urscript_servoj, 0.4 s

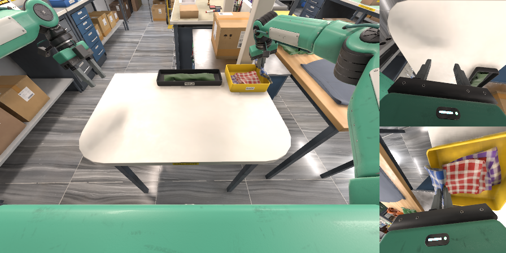R joints 104 24 -120 46 -87 78 20, 834 -375 106, 19 -34 -92, 0 94 -35, 6. L joints 105 58 -97 82 120 -93 108, 615 367 169, -13 -37 -92, 98 -16 -7, 59. Torso joints 526. Base. Head 0 52. Camera 131 1 490, 61 0 -79, 0 -100 0
servoj([1.8123, 0.4182, -2.0995, 0.8109, -1.5128, 1.3560, 0.3416]) # right
rq_move(242) # right
servoj([1.8278, 1.0092, -1.6985, 1.4396, 2.0926, -1.6271, 1.8823]) # left
rq_move(118) # left
set_torso([0.526])
set_base([0.000, 0.000, 0.0000])
set_head([-0.0005, 0.9082])

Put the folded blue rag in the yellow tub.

servoj([1.7979, 0.3643, -2.1105, 0.8280, -1.5353, 1.3655, 0.4142]) # right
rq_move(239) # right
set_base([0.000, 0.000, 0.0001])
